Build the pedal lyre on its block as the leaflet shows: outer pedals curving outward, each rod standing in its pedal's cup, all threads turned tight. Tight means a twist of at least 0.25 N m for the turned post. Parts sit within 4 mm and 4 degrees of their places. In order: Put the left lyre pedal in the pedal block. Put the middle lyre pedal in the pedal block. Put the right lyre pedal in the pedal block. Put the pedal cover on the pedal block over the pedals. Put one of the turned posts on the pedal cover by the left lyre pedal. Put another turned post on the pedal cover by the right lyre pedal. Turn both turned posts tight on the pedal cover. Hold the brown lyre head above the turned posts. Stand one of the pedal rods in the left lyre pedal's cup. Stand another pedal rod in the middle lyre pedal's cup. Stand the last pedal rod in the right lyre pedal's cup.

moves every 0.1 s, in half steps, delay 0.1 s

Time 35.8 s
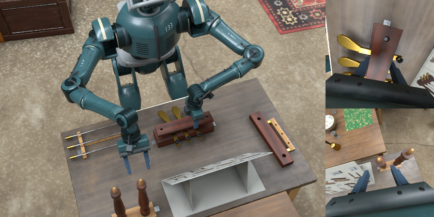C555 R468859429514587452404500472060e405830503 L523920524498600499531500405055e588852562

L500516500
L500520500
L500522500
L500520500e495502496
L500516500
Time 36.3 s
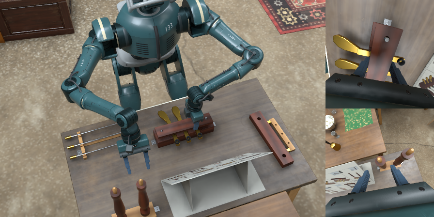C555 R468859429514587452404500472060e405830503 L523925524498600499531500405055e587854562

L500510500
hold
hold
hold
R501506496 L500502500499500502517
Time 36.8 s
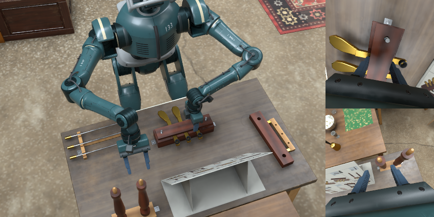C555 R468859429514587452404500472060e405830503 L523927524499600499531500405055e587854562

R500512492
R502522486
R502528480499498502500 L500498500
R503534476 L500490500
R505536477 L500478500
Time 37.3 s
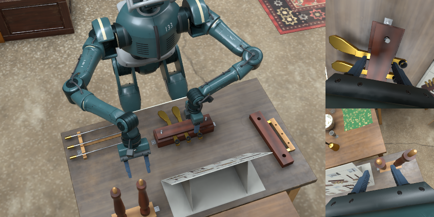C555 R468864426514587452404499471060e407832502 L523927524498600499531500405072e587854562

R505536478 L500458500
R504536480 L504438499499502502500
R504534480 L515420498499504502500
R506530481 L527408500499508504496
R504524487 L544402499498512508500
